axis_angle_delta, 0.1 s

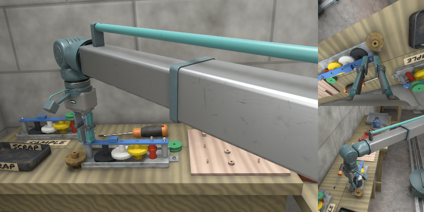R 724 695 67, 0 0 -100, 37 93 0, 15. Base. Camera 104 440 381, 93 8 -35, 7 -100 -5

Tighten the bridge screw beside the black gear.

position: 0.0 0.0 0.0; rotation: 0.00 0.00 1.00 36.5
base: 0.0 0.0 0.0
